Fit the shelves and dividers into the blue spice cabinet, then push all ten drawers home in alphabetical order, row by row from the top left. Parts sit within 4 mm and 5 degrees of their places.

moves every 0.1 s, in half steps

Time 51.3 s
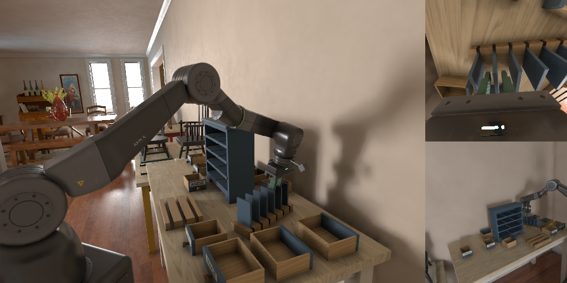C512 R552595454485597519423500436024e488494407

hold
R498496498500500500476
hold
hold
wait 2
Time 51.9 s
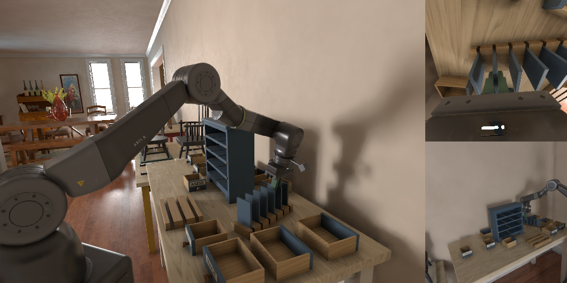C512 R553595454485597519423500436008e488494407

hold
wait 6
R496486499
R496472499
R498452500
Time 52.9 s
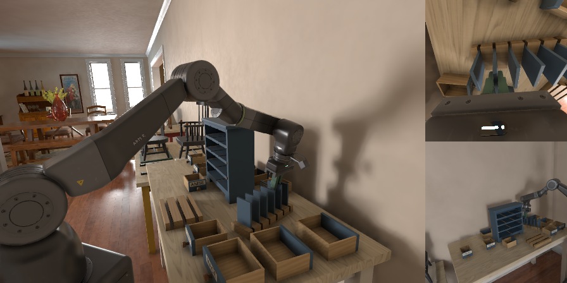C512 R552591454485597519423500436007e487492406

R498442500
R490448502503494494500
R476460510506486487500
R454468519510476477500
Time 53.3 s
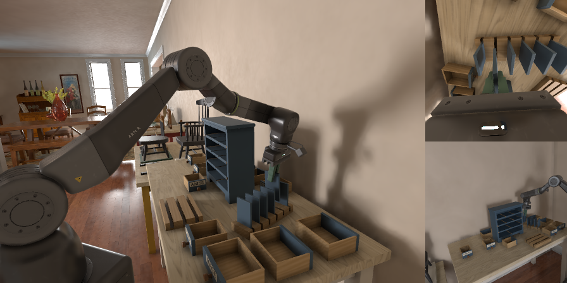C512 R549582456490597521428507431007e482485405

R435470524511466469500
R411472527510464461500
R393476526508468459500
R380480518501482466500
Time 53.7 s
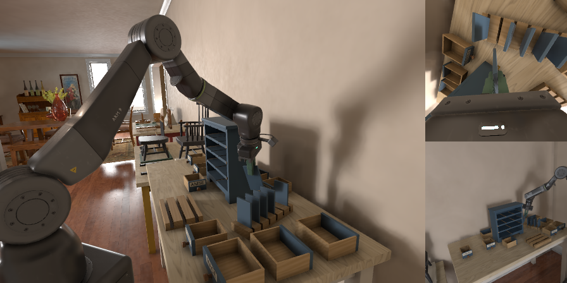C512 R530576461511596527452529417007e464467403

R377484509496498475500
R377484513489506480500
R379482524483506481500
R386478541479504477500
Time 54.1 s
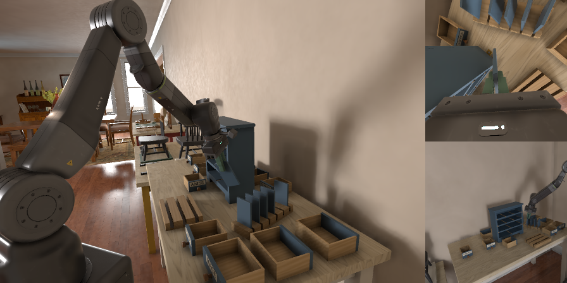C512 R504573466527595517454528416007e444457404

R398474557480500471500
R410466571480492462500
R421462581481482454500
R432458587484472449500
